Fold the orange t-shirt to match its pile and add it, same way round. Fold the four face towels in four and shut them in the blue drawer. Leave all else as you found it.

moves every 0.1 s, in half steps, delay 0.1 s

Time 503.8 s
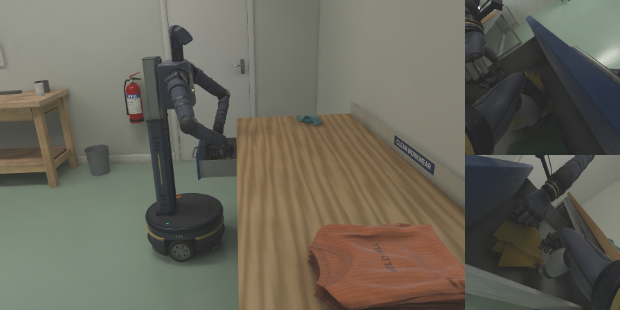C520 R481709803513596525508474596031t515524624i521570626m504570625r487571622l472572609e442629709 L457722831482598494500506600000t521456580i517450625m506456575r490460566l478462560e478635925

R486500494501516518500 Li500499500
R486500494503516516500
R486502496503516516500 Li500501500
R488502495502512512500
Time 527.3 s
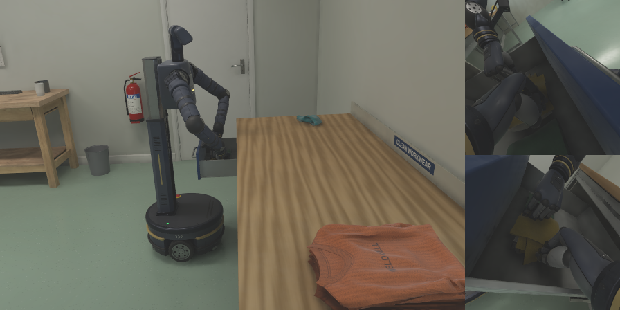C520 R472722801491599513524490596000t513543625i522548625m503548626r487546622l473549609e449629712 L457722831482598494500506600000t521456580i517452624m506456575r490460566l478462560e478635925

R500492500t502497499i500508501m500510501r500512501l499509500 L500484500
R500484500502498499500t502487500i500515501m500512500r500516500l500514500 L501470502
R498480501t502498500i500508502m500502500r500502500l500503500 L502460506
R499480502502498499500t501492500i499508499m500505499r500505500l500506500 L505454509498500499500
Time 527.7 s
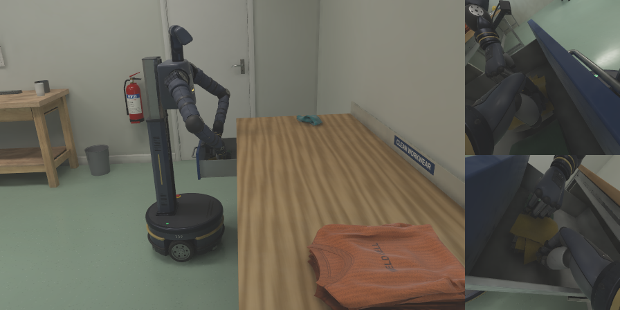C520 R472720801492599513524489597000t514540625i522553626m504556626r487557622l472557609e449628712 L457718831482598494500506600000t521456580i517452624m506456575r490460566l478462560e478634927

R497480503502496501500t500488499i499512499m500512499r500510500l500511500 L505452511495500497500
R495480506504494501500t500480500i499518499m500519500r500520500l501519500 L505452515491498497500
R492480507504492501500t500484500m500516500 L508454519488498495500
R484482511505492503500l501509499 L509456524488498493500
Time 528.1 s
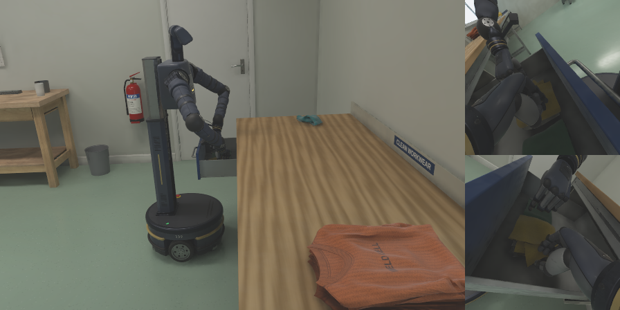C520 R472716801492599515521487597026t515526625i521568626m504568625r487568622l472570610e449626710 L458708833485598490500510599000t521456580i517452624m506456575r490460566l478462560e477629933

R481484514505492503500 L511458528488498493500
R479488515504492501500l500502500 L514458531488498493500
R477488515504490501500t500499500i500501500m500501500r500501500 L517460535488500493500
R477490515505490503500t500491500i500509500m500509500r500509500l500509500 L518462540488500493500
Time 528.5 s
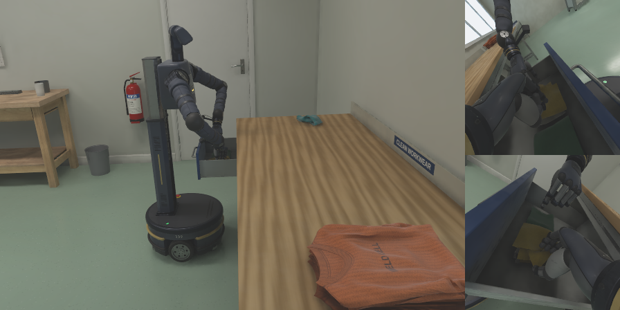C520 R468712804490598518515484598044t515517625i521576626m504576625r487577622l473579609e449625710 L461698839490598480499520598000t521456580i517452624m506456575r490460566l478462560e473622943

R482494516507492502500t500489500i500511500m500511500r500511500l500510500 L520464544488498493500
R482496516505492503500 L521466548488498495500
R481496514505492503500 L523470549488498495500
R481496514505492503500e508504506 L525474547488498495500
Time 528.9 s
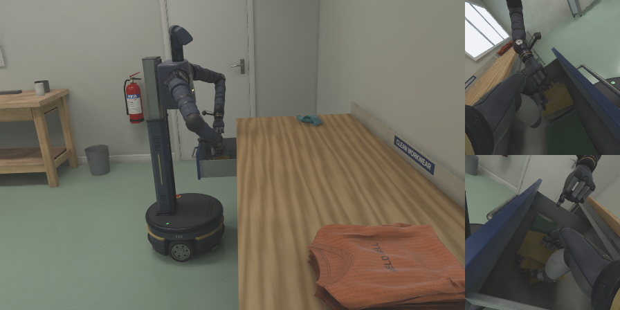C520 R463711807487597521509480598063t515508625i521586626m504586625r487587622l473590609e449627711 L465690848495596471499529596000t521456580i517452624m506456575r490460566l478462560e470609952

R482498516505492503500 L522478544490500495500
R482498516502492501500 L517486535493500496500
R483498513502492501500 L511492522
R488498510502494501500 L503496511
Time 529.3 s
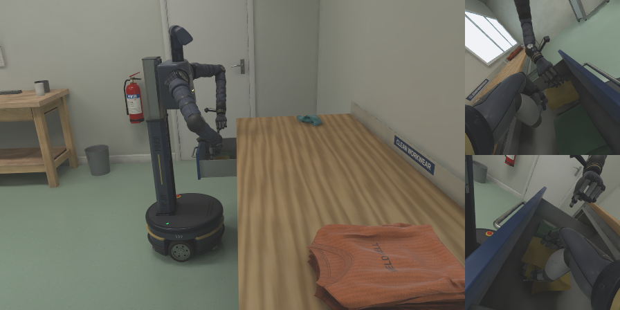C520 R459710811484596523503477597066t515506625i521587626m504587625r487588622l473590609e451628712 L470685857500593463500537593000t521456580i517452624m506456575r490460566l478462560e471595955

R493500506 L501498504500500500500
hold
R498500501
hold
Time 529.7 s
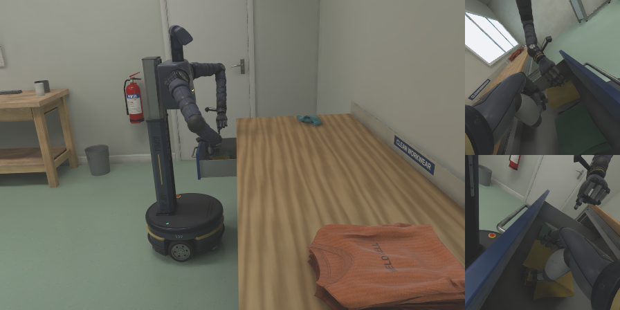C520 R457710812483596523500476597066t515506625i521587626m504587625r487588622l473590609e451629713 L471684859500593463500537593000t521456580i517452624m506456575r490460566l478462560e471594956

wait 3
Lt500500502i500497501
Lt499502518i499483504m500499511r500501505l500500501
Lt497519538i500466504m499491531r499500524l501502514
Lt496542541i502456501m498463547r498473550l499490538
Lt496552525i504460497m498441538r497446550l495457546
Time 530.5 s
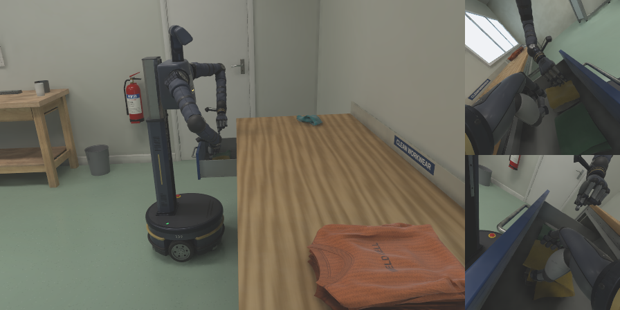C520 R457710812483596523501476597066t515506625i521587626m504587625r487588622l473590609e451629713 L471684859500593463500537593007t519464608i517430629m505453597r490462581l479464568e471594955

Lt498538507i503475496m499447519r498436529l493439529
Lt499519498i503486496m500472503r500463507l496446505
Lt499507498m500490499r500483498l499475496
Lr500492499l500491496
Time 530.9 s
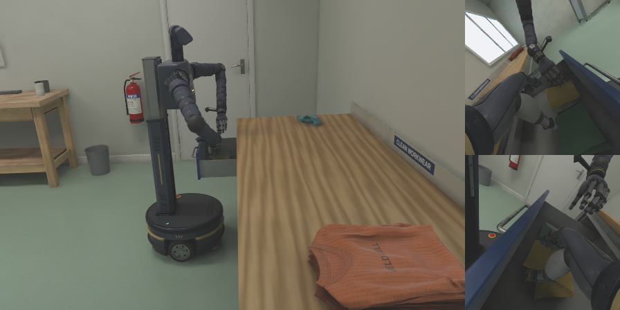C520 R457710812483596523501476597066t515506625i521587626m504587625r487588622l473590609e451629713 L471684859500593463500537593096t516510624i521400626m504396626r488400623l472403606e471594955

R499500502t500501500i500501500m501499500r500499500l500499500 Ll500495497
R495504506501498502500t501506500i500498500m501498500
R492508509t500501500i500501500m500499500
R489512512499500502500t500506500i500497500m500498500
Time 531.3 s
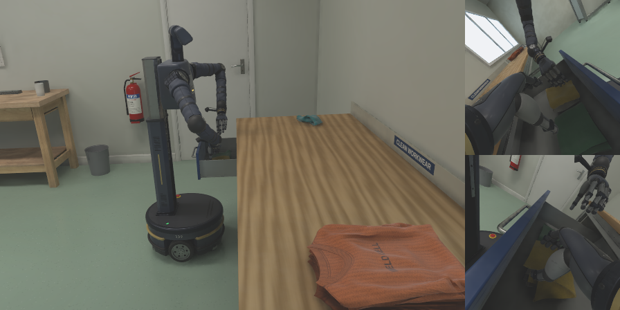C520 R457711813482595524500476597062t515509625i521587626m504586625r487587622l473588609e451629713 L471684859500593463500537593096t515512623i521399626m504394625r487393622l473398604e471594955

R487516512499500504500t500498500i500500499m500501500
R487520512499500504500
R489522512499498504500i500501500m500501500
R494524508497498505500
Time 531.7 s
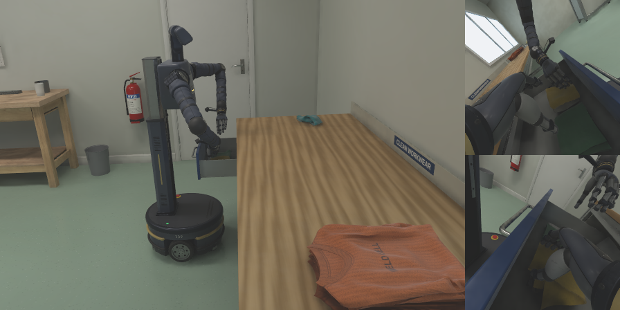C520 R454714816479595523500477597063t515509625i521586625m504587625r487587622l473589609e452632716 L471684859500593463500537593096t515512623i521399626m504394625r487393622l473398603e471594955

R497524505
R499524502
R501520502
R500514500
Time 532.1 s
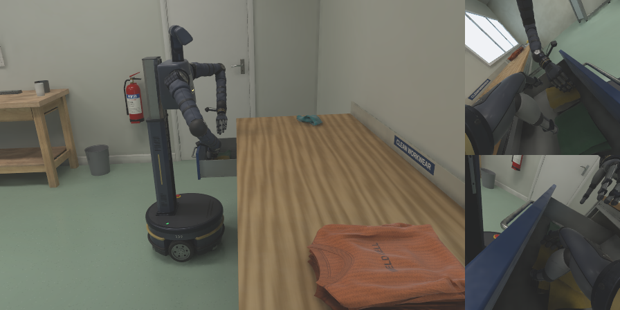C520 R453720817477595522500478597064t515508625i521587626m504587625r487587622l473589609e452636719 L471684859500593463500537593096t515512623i521399626m504394625r487393622l473398603e471594955

R500508500t500501500m500499500r500494500l500495500
R501502502t500507500i500497500m500498500
R501500504t501513499i500494500m500496500
R499500504t501514499i500492500m500496500r500497500l500498500
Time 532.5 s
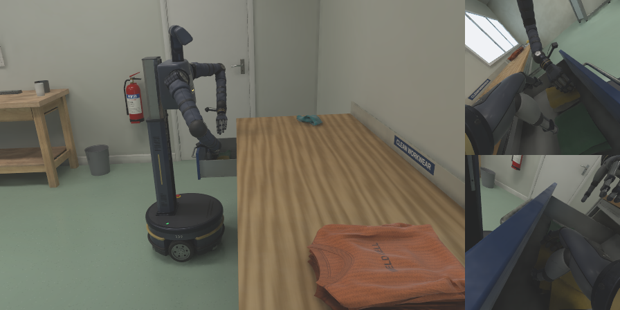C520 R453721817477595522500478597059t515511625i521585626m504585625r487583622l473584609e452637720 L471684859500593463500537593096t515512623i521399626m504394625r487393622l473398603e471594955

R499500504t501513498i500492499m500494499r500495500l500496500
R499498504i500492499m500493499r500493500l500493500
R499498504t500505499i500494499m500493499r500491500l500492500
R501500504t499501500m500494500r500492500l500493500
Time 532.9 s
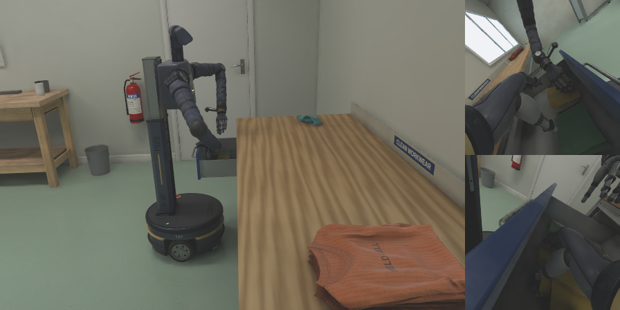C520 R453721818477595522500478597036t516526623i521575625m504578624r487578622l473578609e452637720 L471684859500593463500537593096t515512623i521399626m504394625r487393622l473398603e471594955

R502498506t499499500i500499500m500497500l500497500
R504496505t499496501i500501501m500500501r500500499l500501500
R503496503t499494501m500500501l500503500
R502494501t499494502r500503500
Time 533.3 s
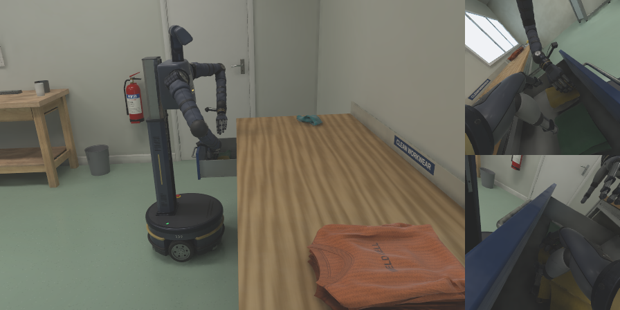C520 R454720819477595522500478597035t515524623i521574625m504575625r487573622l473575609e453637721 L471684859500593463500537593096t515512623i521399626m504394625r487393622l473398603e471594955

R502490501t500501500i500499500r500496500l500496500
R504490501t501508499i500496499m500499499
R506490500t501515497i500493499m500497499
R506488498t501514497i500493499m500496499r500498500l500498500
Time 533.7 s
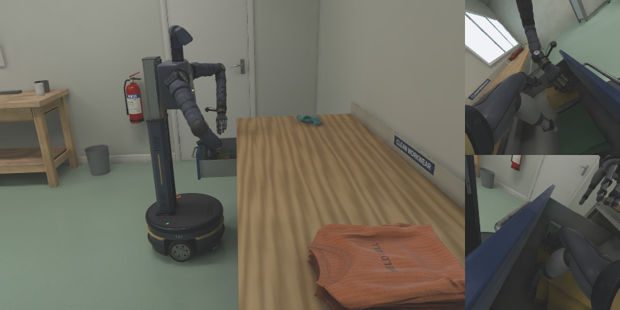C520 R454718819477595522500478598032t515525624i521572625m504574625r487570621l473572609e454637720 L471684859500593463500537593096t515512623i521399626m504394625r487393622l473398603e471594955

R503486497i500494499m500496500r500498500l500498500
R501486496t500506499i500496499m500496500r500497500l500497500
R503488495i500497500m500497500r500497500l500497500e507488494
R503490495t500503500i500497500m500497500r500497500l500497500
